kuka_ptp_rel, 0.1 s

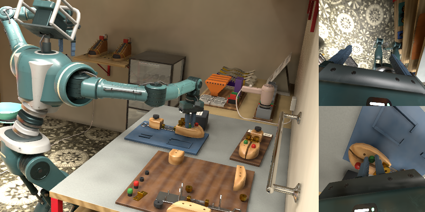R joints 89 55 -90 69 -91 89 124, 541 -421 72, 0 0 -100, -94 34 0, 18. L joints 0 126 31 118 -44 95 -139, 301 288 316, 0 0 -100, 0 -100 0, 110. Torso joints 317. Base. Camera -756 -1481 728, 68 66 -32, 72 -69 7

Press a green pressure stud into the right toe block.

R: GRIP(8.5)
